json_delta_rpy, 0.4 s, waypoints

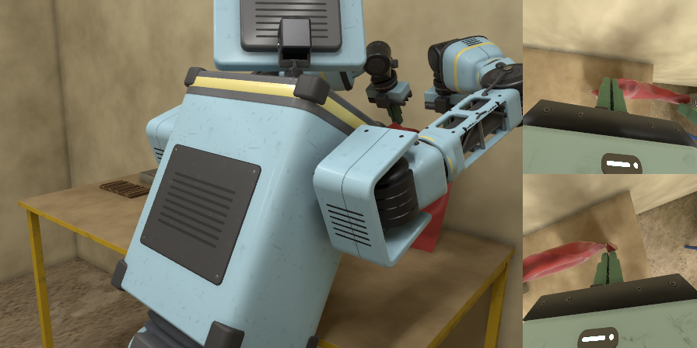R 620 -89 1142, 31 0 -95, -2 -100 0, 1. L 636 80 1159, 57 0 -82, 0 -100 1, 2. Base. Camera -606 -666 1366, 67 70 -26, 73 -69 1

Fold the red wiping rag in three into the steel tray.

{"right": {"position": {"x": -1.2, "y": 3.9, "z": 15.8}, "rotation": {"roll": -0.4, "pitch": -0.4, "yaw": 0.7}, "grip": 0.00}, "left": {"position": {"x": -0.5, "y": 3.2, "z": 15.6}, "rotation": {"roll": 0.0, "pitch": 0.0, "yaw": 0.1}, "grip": 0.00}, "base": {"forward": 0.0, "left": 0.2, "turn_left": 0.0}}
